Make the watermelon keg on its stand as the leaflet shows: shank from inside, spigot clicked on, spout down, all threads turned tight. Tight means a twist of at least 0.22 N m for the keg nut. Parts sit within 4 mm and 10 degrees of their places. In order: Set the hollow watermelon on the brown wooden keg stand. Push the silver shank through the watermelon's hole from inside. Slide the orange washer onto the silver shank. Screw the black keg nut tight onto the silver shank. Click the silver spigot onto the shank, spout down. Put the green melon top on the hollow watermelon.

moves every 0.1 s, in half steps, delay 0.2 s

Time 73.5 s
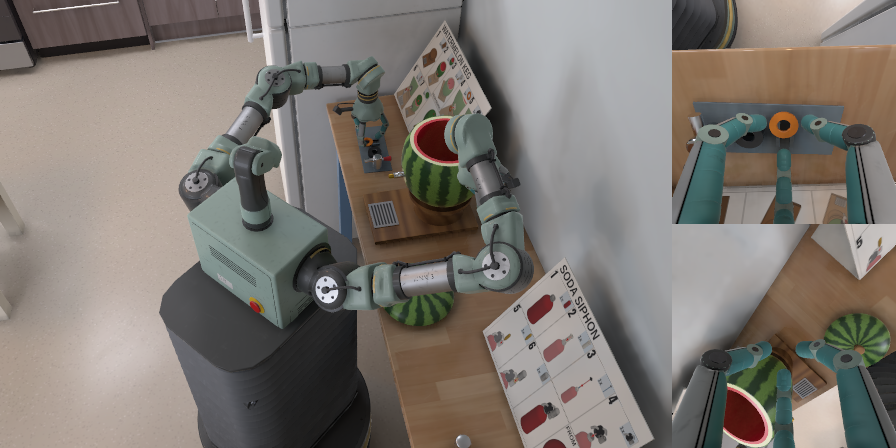C549 R578793521529594517410533471033t500475646i521512646m479512646e572766447 L515863645500600500437500578046t500531646i527484647m473484646e449793620

hold
L497500499
Lm500500501
Lt500495500i496503500m503502501
hold
Lt500495500i496502500m505503500
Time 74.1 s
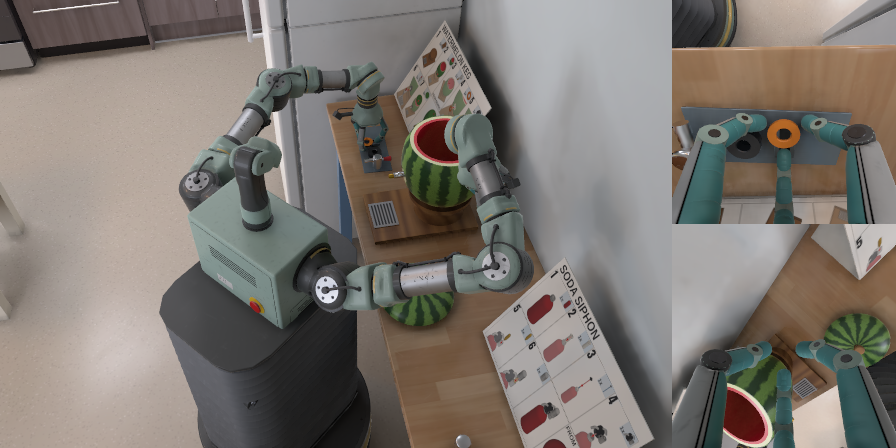C549 R578793520529594517410533471033t500475646i521512646m479512646e572766447 L515866645500600500437500578046t500531646i527484647m473485646e449795620

Lt500495500i496502500m506503499
Lt500495500i496502500m506503499
Lt500500501i500501500m506503499
Lt500499499i498501499m502501499
Lt500494497i493504497m507504497
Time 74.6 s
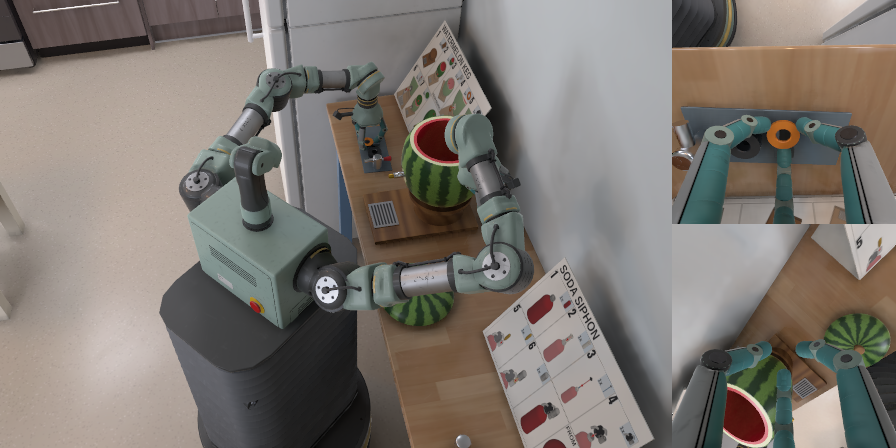C549 R578793520529594517410533471033t500475646i521512646m479512646e572766447 L515866645500600500437500578035t500524647i522487647m477487647e449795620

Lt500490496i488507495m512506495
Lt500492497i490506496m511506496
hold
Li490506496
Lm511506495
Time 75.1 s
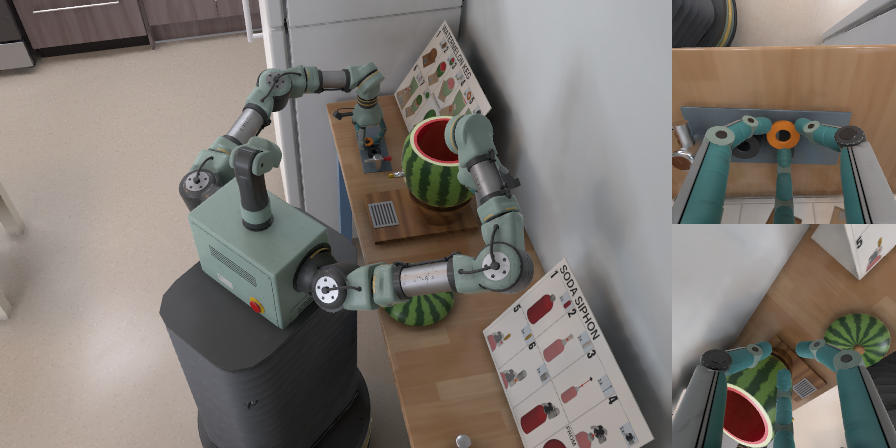C549 R578793520529594517410533471033t500475646i521512646m479512646e572766447 L515866645500600500437500578032t500523646i521487646m478488647e449795620

hold
hold
L497486499
L497472499
L497446499
L497426497
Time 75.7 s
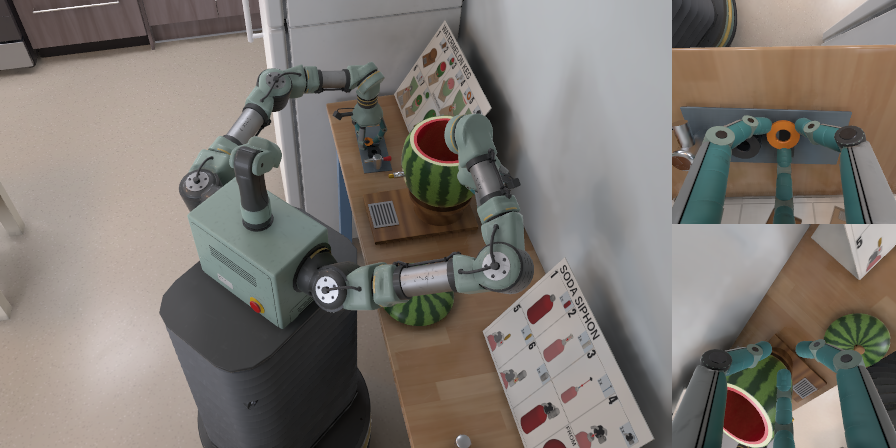C549 R578793521529594517410533471033t500475646i521512646m479512646e572766447 L515865645500600500437500578032t500523646i521488646m479488646e449794620

L497410497
L497404497
L497402499
L497408499
L497426499
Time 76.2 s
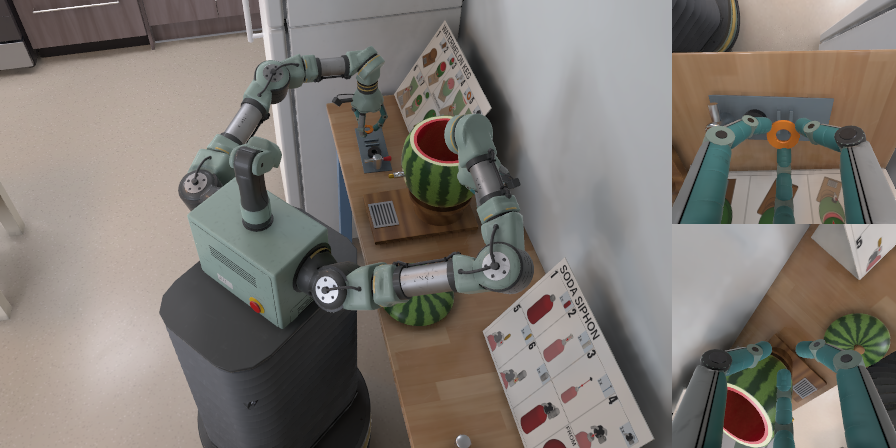C549 R578793520529594517410533471033t500475646i521512646m479512646e572765447 L515848645500600500437500578032t500523646i521488646m479488646e449784617

L497448497
L496472500
L497486499
hold
hold
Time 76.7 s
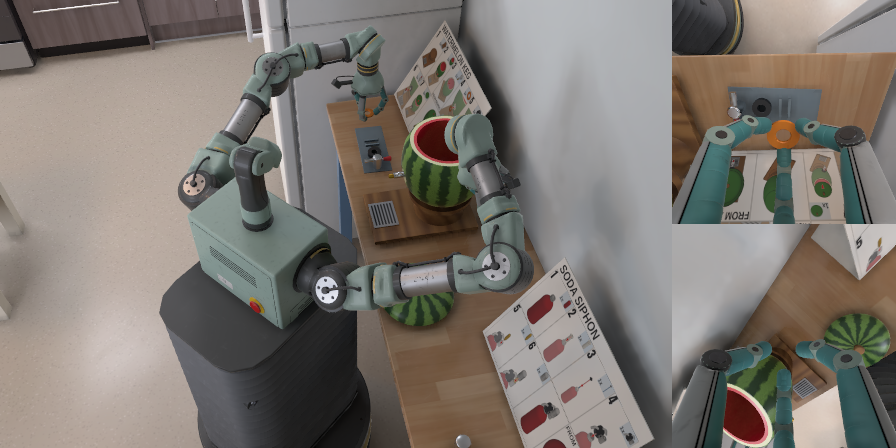C549 R578793520529594517410533471033t500475646i521512646m479512646e572766447 L515836645500600500437500578032t500523646i521488646m479488646e451778615

hold
hold
B496497503
B490490507
B482483512
L496492491 B475476516
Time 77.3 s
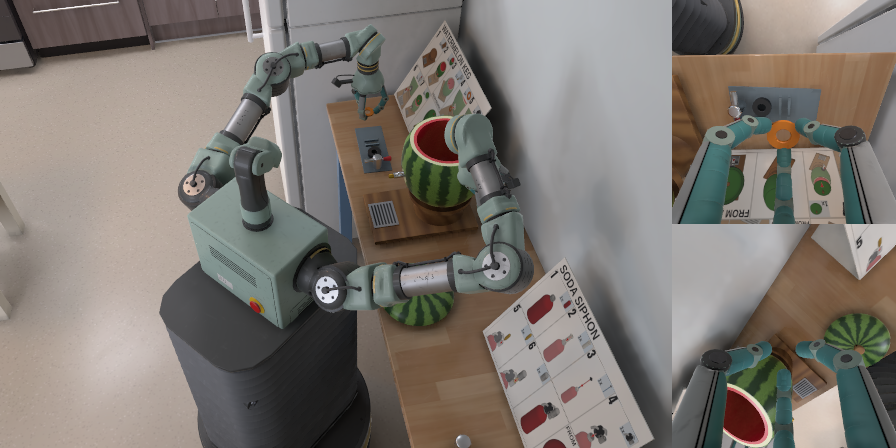C549 R578793521529594517410533470033t500475646i521512646m479512646e573765446 L514836645500600500437500578032t500523646i521488646m479488646e450778612

B468470521
B462464525
B458459528
B455456531
B452453533
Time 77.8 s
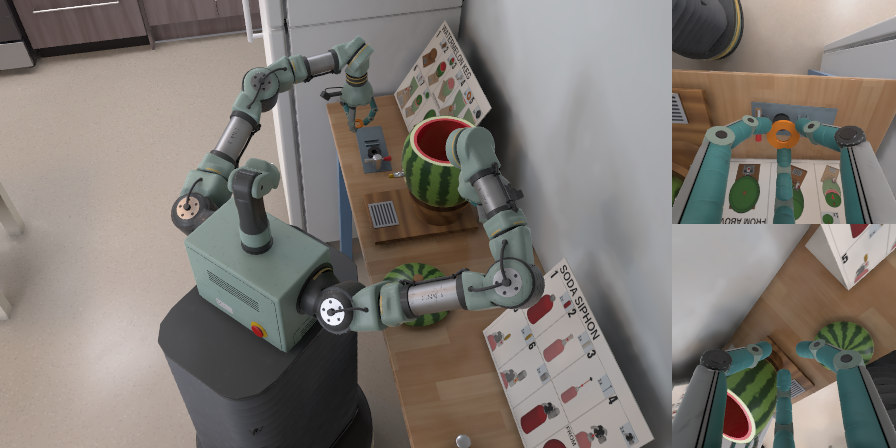C549 R577793508528594519413533464033t500475646i521512646m479512646e578765432 L504835628500600500431500573032t500523646i521488646m479488646e442778589

Lt500492497i490507496m509506496 B450451534
B449450534
B450451534
B452453533
B455456531
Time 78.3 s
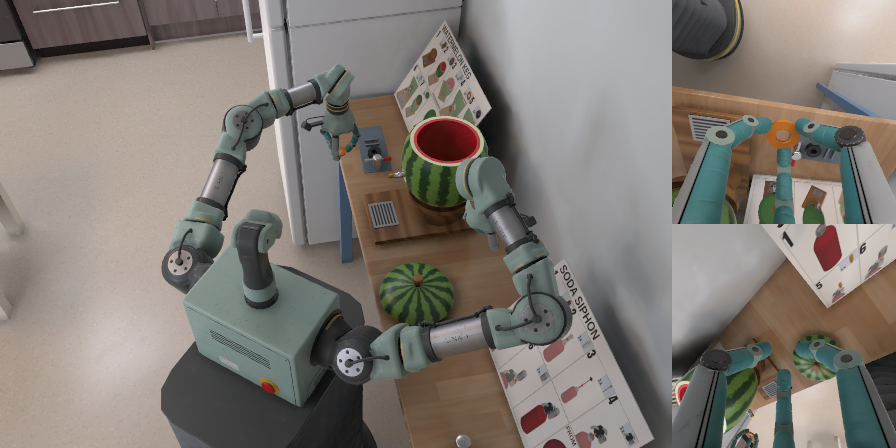C549 R579793488525594523418533454033t500475646i521512646m479512646e589765413 L492835598500600500423500564032t500523646i521488646m479488646e434778551

B458460528
B463465524
B469470521
B475476517
B482483512
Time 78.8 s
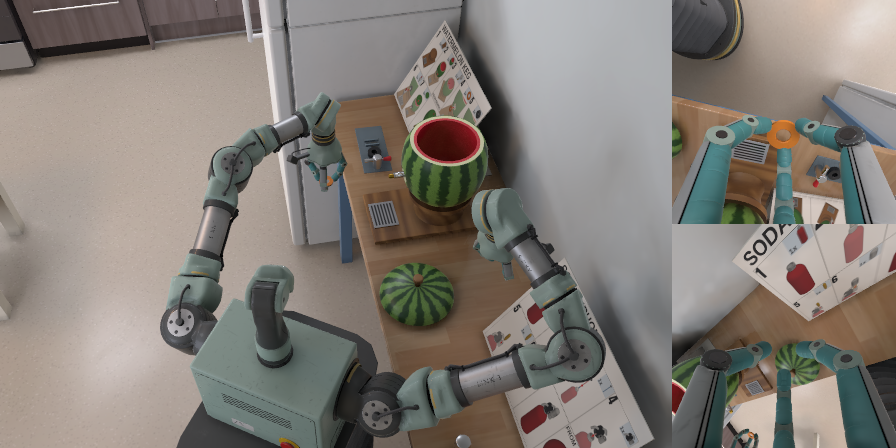C549 R582793471523594525423533446033t500475646i521512646m479512646e599765399 L484835571500600500417500556032t500523646i521488646m479488646e432778521

B490491507
hold
hold
hold
hold
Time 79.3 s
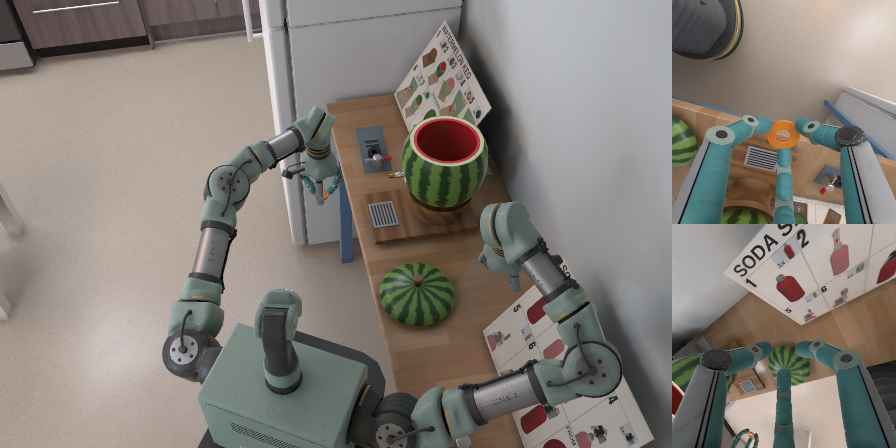C549 R583793466522594526425533443033t500475646i521512646m479512646e601765396 L482835563500600500415500553032t500523646i521488646m479488646e432779514

hold
hold
hold
hold
L498498498502496494500
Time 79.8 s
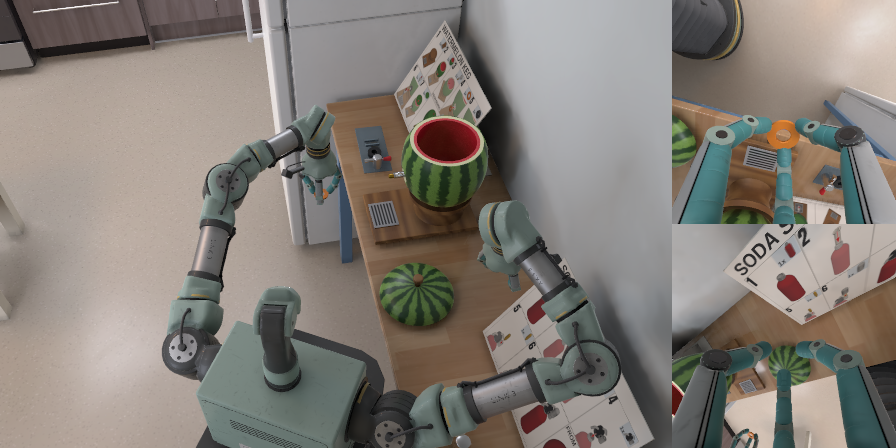C549 R583793466522594526425533443033t500475646i521512646m479512646e601766395 L482835564500600500415500553032t500523646i521488646m479488646e431778514

L500496498503492484500
L500494496504486470500
R496496496 L502492498505480458500
L502492498505476448500
L504492498502474442500
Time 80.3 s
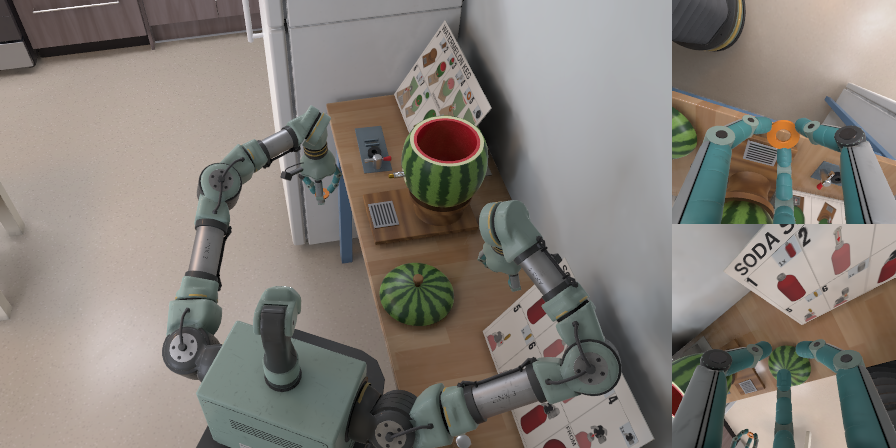C549 R583793467522594526425533443033t500475646i521512646m479512646e601765395 L483835564508600501413506550032t500523646i521488646m479488646e426779515

L506492498500474438500i489507495m510506496
L508492497498474438500t500491497i488507495m511507496
L510492497496474436500
L510492497494474434500t500490496i487508494m512508495
L512492499489474433500t500489496i486508494m513508494
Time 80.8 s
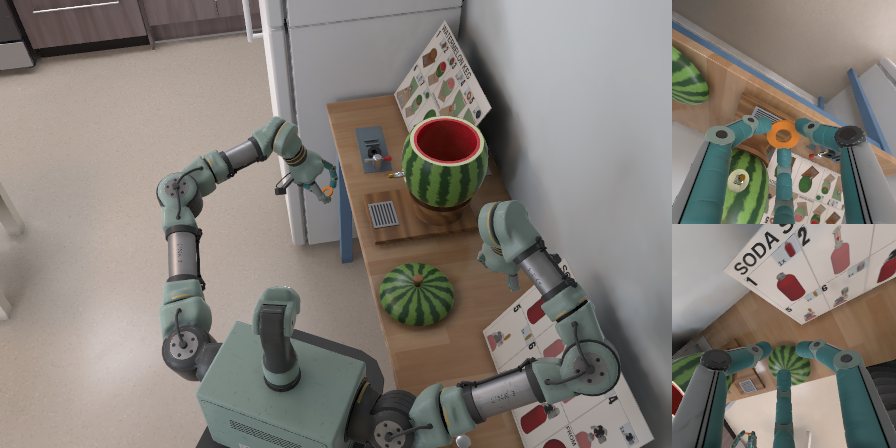C549 R583793467522594526425533443033t500475646i521512646m479512646e601766395 L486834564550586509417546532032t500523646i521488646m479488647e398792516

L516492499485474431500
L522494501481476431500
L528494500475478431500
L534492504469480432500
L542492505463480432500
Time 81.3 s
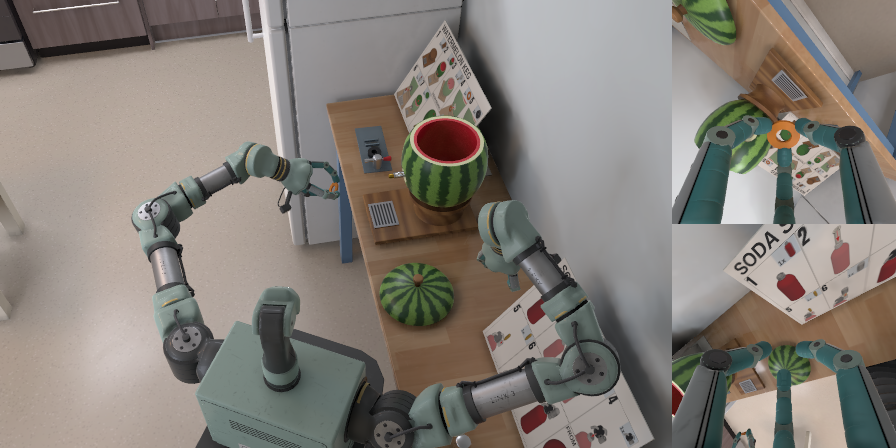C549 R582793467522594526425533443033t500475646i521512646m479512646e601766395 L490832564584553515446583511032t500523646i521488646m479489647e385812513

L555490508454482435500
L565492510448486437500
L573490511450490445500
L573494509459494457500
L559494508474498472500
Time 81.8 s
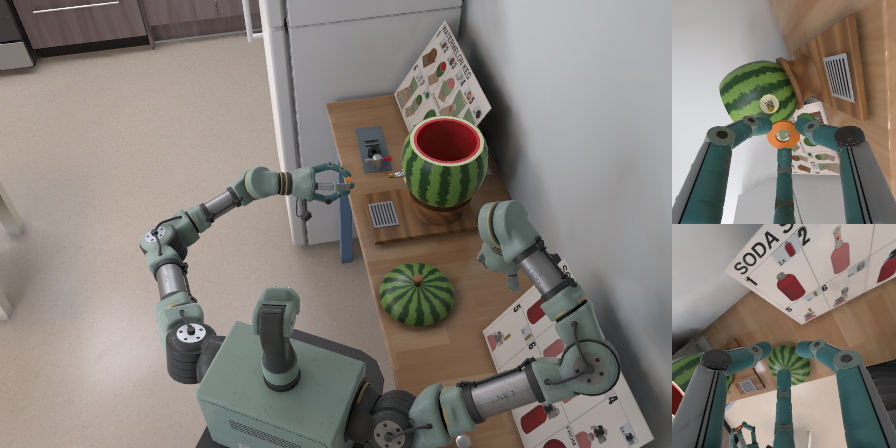C549 R582793467522594526425533443033t500475646i521512646m479512646e601766395 L502829566598513517491597476032t500523646i521488646m479489647e392833512

L542496503
hold
L508496497
L500496498
hold
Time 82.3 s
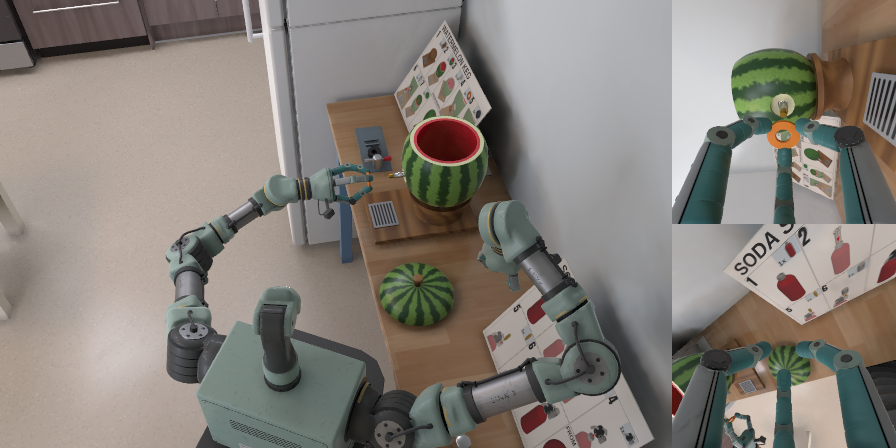C549 R583793467522594526425533443033t500475646i521512646m479512646e601765395 L512828568599500517507592461032t500523646i521488646m479489647e401838512

hold
Li487509494m514507494
hold
L500496498
hold
hold
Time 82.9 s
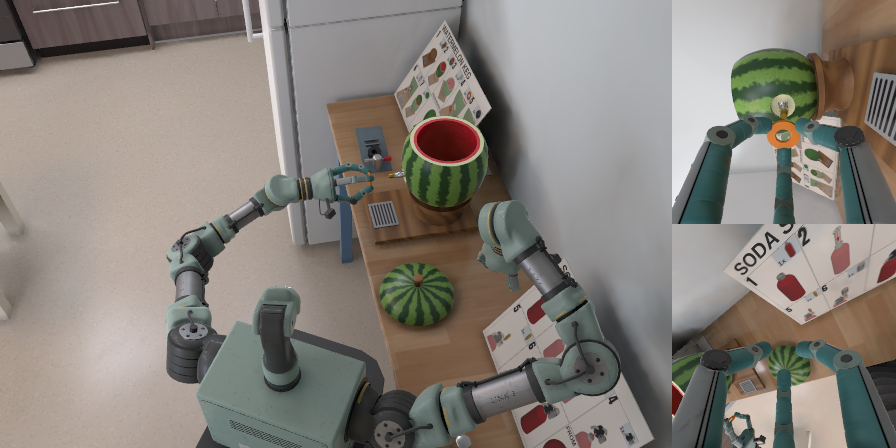C549 R583793467522594526425533443033t500475646i521512646m479512646e601766395 L513828568599500517507592462032t500523646i521488646m479488647e401838512

hold
L506496500
L516496503
L534496506
L549498507
L553498509
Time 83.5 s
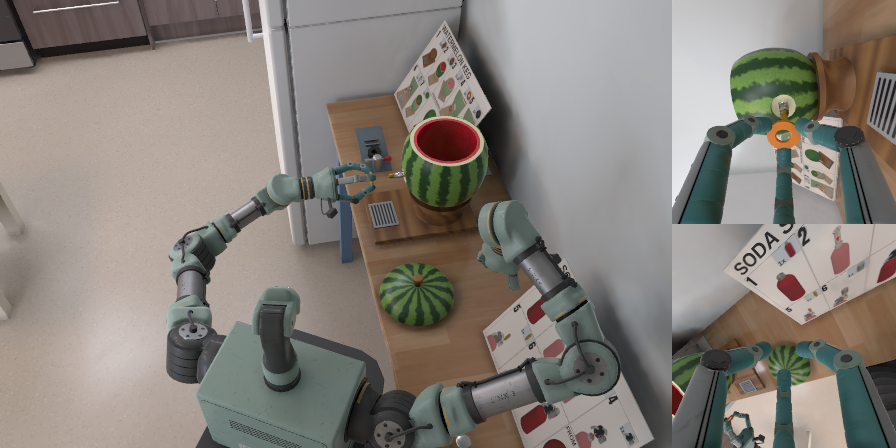C549 R583793467522594526425533443033t500475646i521512646m479512646e601766395 L515828569599500517507592462032t500523646i521488646m479488647e404838513

L547498507498498500500m513509494
L536496506
L526496504
L518496501
L510498499
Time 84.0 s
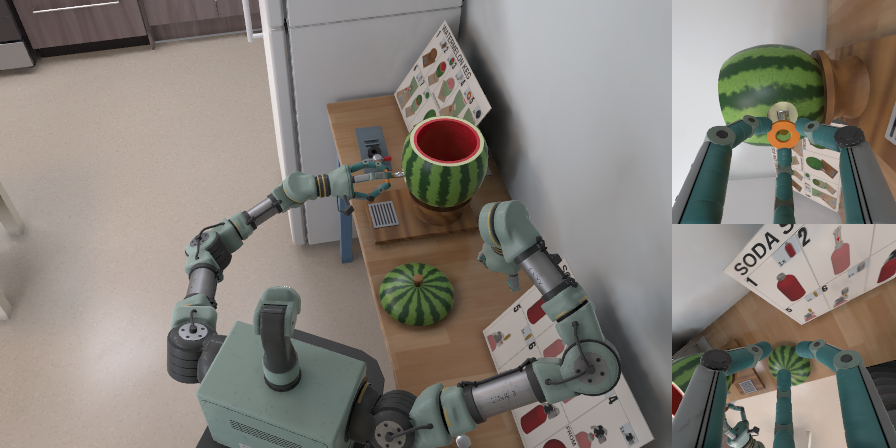C549 R583793467522594526425533443033t500475646i521512646m479512646e601765395 L525828570598500518507592461032t500523647i521488646m479489647e413837515

L506496500
hold
hold
hold
hold
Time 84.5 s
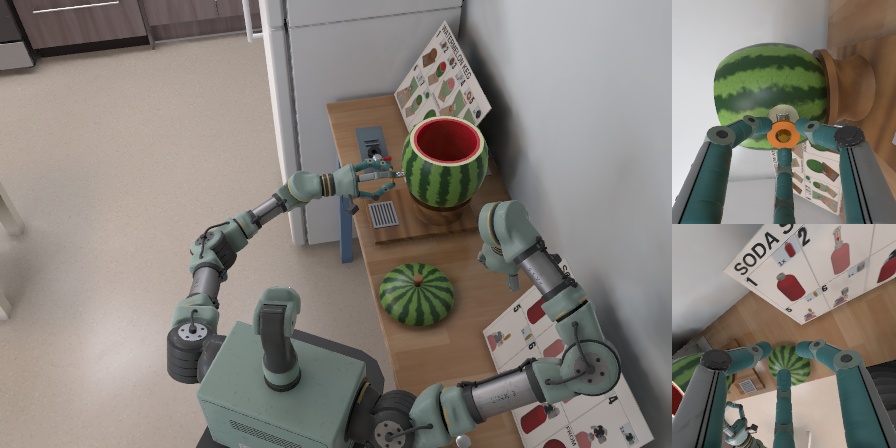C549 R583793467522594526425533443033t500475646i521512646m479512646e601766395 L527828571598500518507592461032t500523647i521488646m479489647e415837515

L500496496
hold
L502496496504502502500
L500496496516502503500
L500496498530500506500
L500498498553500509500
L502498500569500511500
L504498500581500515500
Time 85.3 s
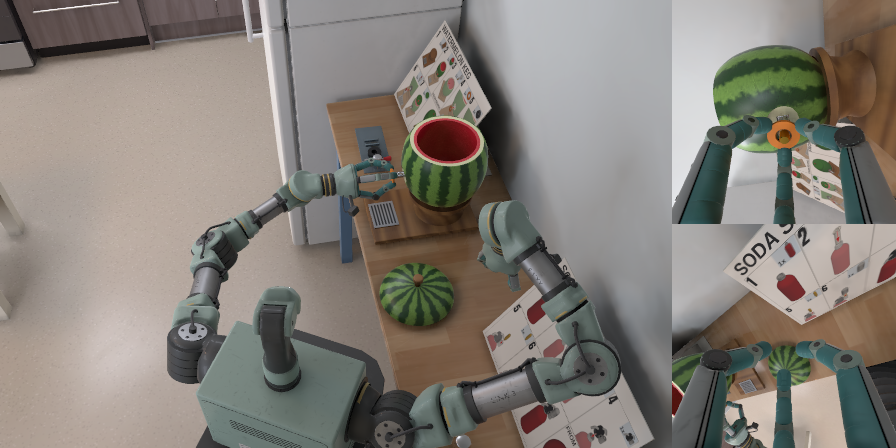C549 R583793467522594526425533443033t500475646i521512646m479512646e601766395 L528828571598500517504597476032t500523647i521488646m479489647e416837515

L504498500585500514500
L504496500585500514500
L502498500583500514500
L502496498571500513500
L502496498557500510500
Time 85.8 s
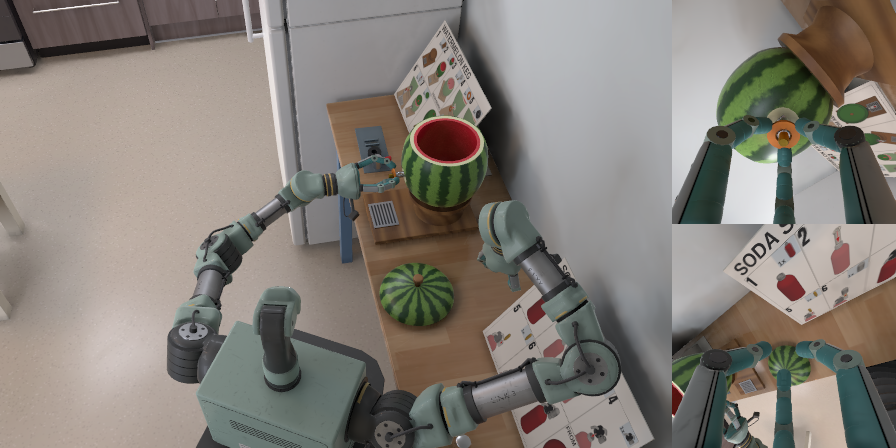C549 R583793467522594526425533443033t500475646i521512646m479512646e601766395 L529828571598500517495595531032t500523647i521488646m479489647e418839514

L506496500534500506500
L510498499
L508498499
hold
hold
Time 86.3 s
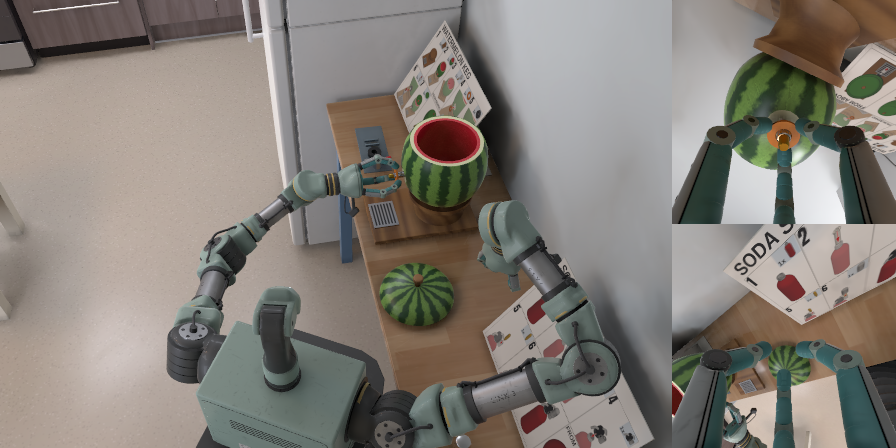C549 R583793467522594526425533443033t500475646i521512646m479512646e601766395 L531828571599500517489580559032t500523647i521488646m479489647e421840514

hold
Lt500491497i490506496m510506496
Lt500497499i496502499m503502499
Lt500501500i501500500m499500500
Lt500502500i502499500m498499500
Lt500503500i503499500m497498500
Lt500504500i503498500m497498500
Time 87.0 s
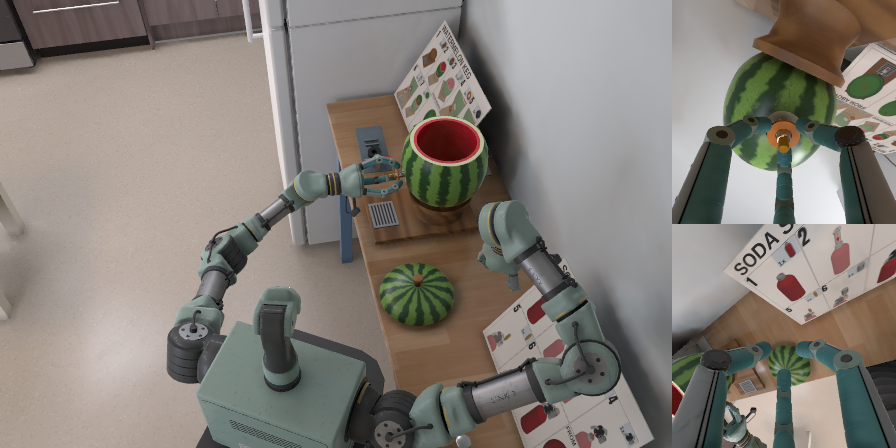C549 R583793467522594526425533443033t500475646i521512646m479512646e601766395 L531828571598500517489580559036t500525647i523487647m477488647e422840514

Lt500507500i505497500m495496500
hold
Li503498500
hold
hold
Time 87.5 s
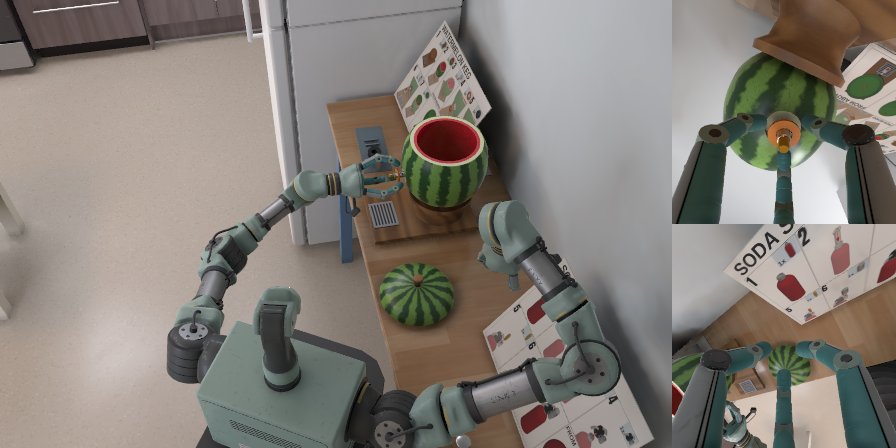C549 R583793467522594526425533443033t500475646i521512646m479512646e601766395 L531828571598500517489580559048t500532647i528485647m472484647e422840514

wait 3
L494496496
L469496492
L443496488
L421496485
L419494485
L433494486
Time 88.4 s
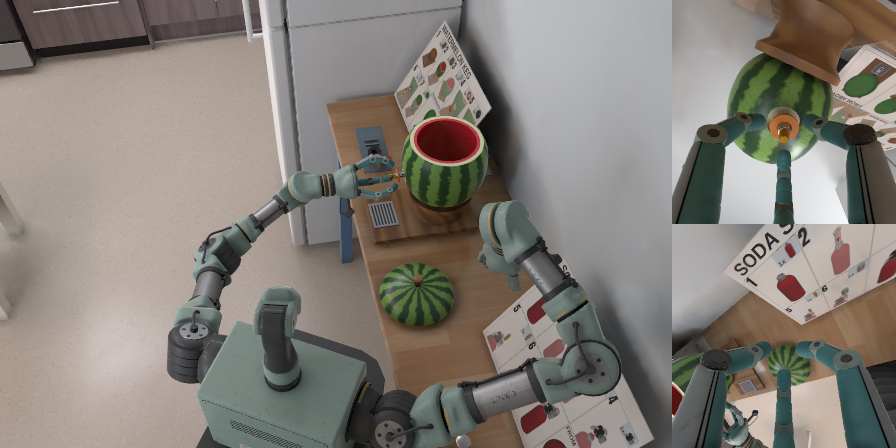C549 R583793467522594526425533443033t500475646i521512646m479512646e601766395 L524828570598500518489580559050t500533647i528484647m471484647e414841513

L453496489
L474496494
hold
hold
hold
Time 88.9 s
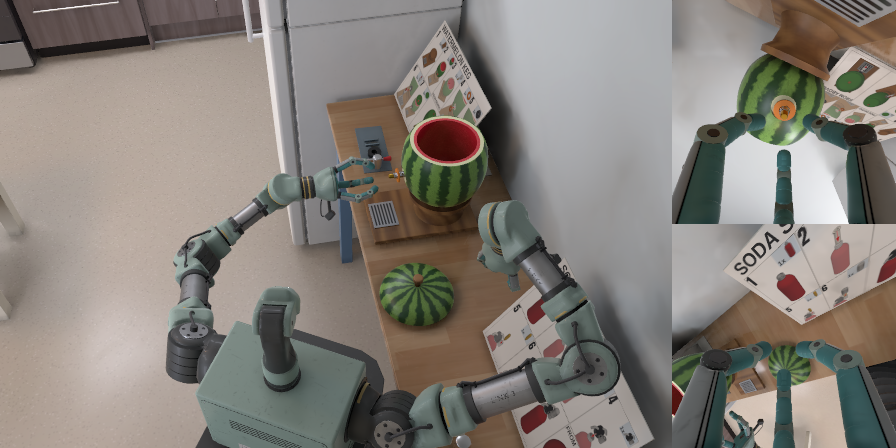C549 R583793467522594526425533443033t500475646i521512646m479512646e601766395 L514828568598500517489580559050t500533647i528484647m471484647e404842512

hold
B504503497
B510509493
L498498500 B518517488
B525524484
B532530479
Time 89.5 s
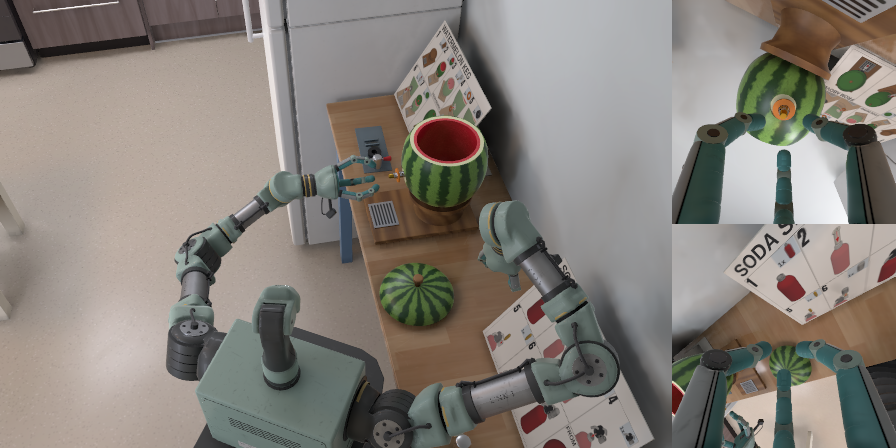C549 R583793467522594526424533444033t500475646i521512646m479512646e600766396 L515827570599500516490580560050t500533647i528484647m471484647e405842514

B538534475
B543538472
B547542469
B551545467
B553546466
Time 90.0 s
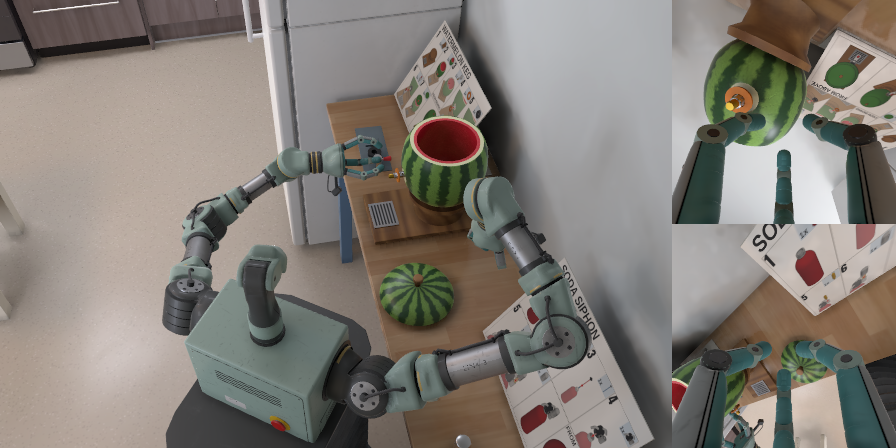C549 R579793484525594523419533452033t500475646i521512646m479512646e589766411 L522828593600500506496580560050t500533647i528484647m471484647e407842549

B553547466
B552547466
B551545467
B548542469
B544539471
